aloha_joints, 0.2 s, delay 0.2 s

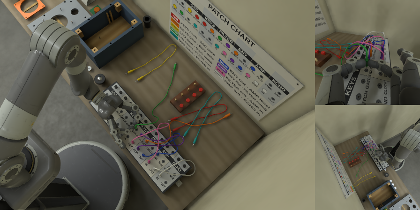R joints -4 58 11 126 124 -97 124, 435 -161 98, 8 -95 -32, -100 -8 -1, 3, tips 0 -16 159, 30 92 177, 0 10 161, -30 92 177. Torso joints 876. Base. Camera 311 -425 1184, 23 22 -95, 66 -75 -2
[-0.073, 1.011, 0.198, 2.193, 2.168, -1.693, 2.162, 0.02, 0.000, -0.016, 0.159, 0.030, 0.092, 0.177, 0.000, 0.010, 0.161, -0.030, 0.092, 0.177, 0.876, 0.000, 0.000, 0.000]

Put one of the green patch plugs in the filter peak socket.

[-0.108, 1.076, 0.166, 2.152, 2.174, -1.702, 2.202, 0.00, 0.000, -0.004, 0.151, 0.030, 0.094, 0.176, 0.000, -0.008, 0.149, -0.030, 0.094, 0.176, 0.876, 0.000, 0.000, 0.000]
